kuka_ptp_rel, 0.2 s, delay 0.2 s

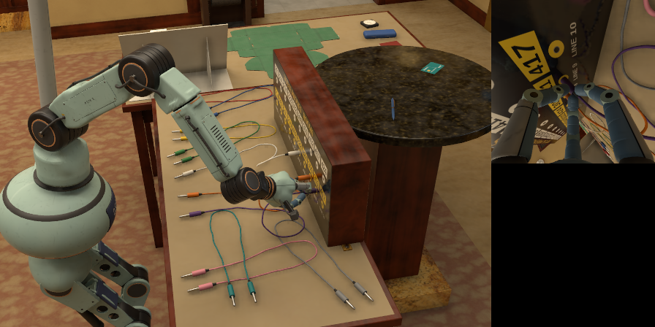R joints 36 44 93 88 55 96, 599 -215 108, 72 44 -53, -69 49 -53, 10, tips 0 -15 147, 11 5 146, -10 6 145. Torso joints 278. Base. Camera 280 -1403 1085, 11 80 -58, 98 -17 -4

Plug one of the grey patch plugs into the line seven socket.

PTP_REL {A1 0.93, A2 -0.16, A3 -1.82, A4 -5.69, A5 1.49, A6 3.92}
GRIP(16.3)
SET_index({index_x -1.0, index_y -0.6, index_z 0.7})
SET_middle({middle_x 2.6, middle_y -1.1, middle_z 0.2})
